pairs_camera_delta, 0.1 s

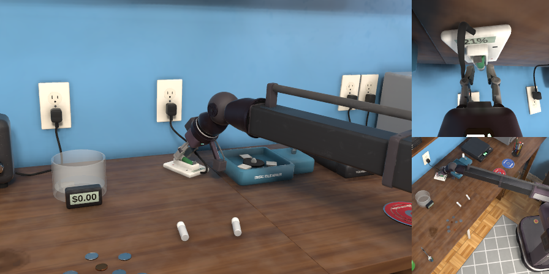R -57 43 1080, -50 54 68, -73 17 -67, 22. Camera 394, 4 -96 -29

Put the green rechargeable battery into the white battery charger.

position x=+6 y=-7 z=-8 rotation rx=+3.0 ry=-0.5 rz=+2.8
